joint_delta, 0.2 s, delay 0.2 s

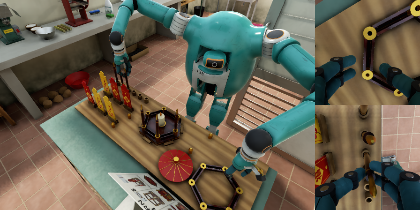R joints 107 114 -114 119 -81 73 31, 297 -471 157, -7 0 -100, -98 16 7, 5, tips 0 -11 146, 12 11 147, -12 11 147. L joints 84 59 -82 79 -87 75 -3, 541 283 84, -1 0 -100, 77 -63 -1, 36, tips 0 27 145, 12 -26 147, -12 -26 147. Torso joints 475. Base. Camera 960 189 776, -60 -39 -70, -52 85 -2

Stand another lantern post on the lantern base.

R507507513501507519498497t500503500i500499499m500499499 L500500500501500500500499t500499500i500500500m500500500 B500500500
